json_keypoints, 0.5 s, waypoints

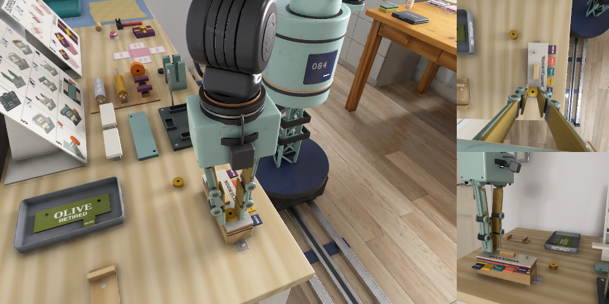R 617 -559 86, 0 0 -100, 12 99 0, 25. Camera 933 -697 552, -68 28 -68, 38 93 1
{"arm": {"points": [616.5, -559.2, 206.1, 613.9, -581.0, 86.0, 619.5, -536.5, 86.2]}}

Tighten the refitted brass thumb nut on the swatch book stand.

{"arm": {"points": [616.4, -558.6, 206.2, 601.1, -583.9, 86.1, 632.5, -532.9, 86.3]}}
